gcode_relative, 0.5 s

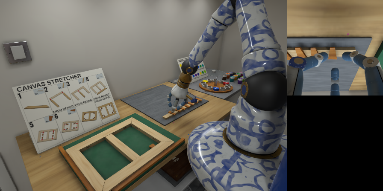R 470 -133 866, 29 1 -96, 49 86 16, 35, tips 0 -25 147, 22 13 147, -22 13 146. Base. Camera -52 533 1325, 69 -59 -42, -66 -75 -2

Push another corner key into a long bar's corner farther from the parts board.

G91 G1 X-10.3 Y14.6 Z-19.2 A0.0 B0.0 C0.0 S34.8
